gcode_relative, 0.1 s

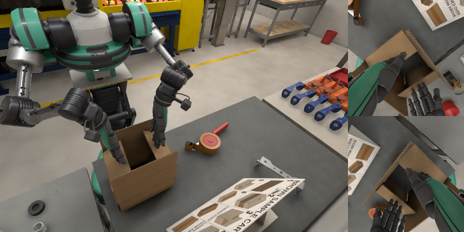R 502 1 311, 2 90 -43, 8 -43 -90, 30, tips 55 104 74, 27 141 100, 6 157 98, -17 142 101, -40 123 85. L 498 17 309, 5 -91 -42, -7 -42 90, 28, tips 56 -104 74, 26 -140 101, 3 -153 102, -17 -145 98, -40 -123 85. Base. Camera 877 -98 796, -60 38 -70, 48 87 7

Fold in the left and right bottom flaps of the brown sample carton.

T1 G91 G1 X0.6 Y3.6 Z-14.9 A-0.8 B-0.2 C-0.4 S27.1
T1 M100 (middle) -0.8 -2.3 2.0
T1 M100 (ring) -1.1 3.4 -3.4
T2 G91 G1 X-0.4 Y-3.6 Z-15.3 A1.1 B-0.3 C-0.1 S27.2
T2 M100 (middle) 1.0 -0.1 -0.1
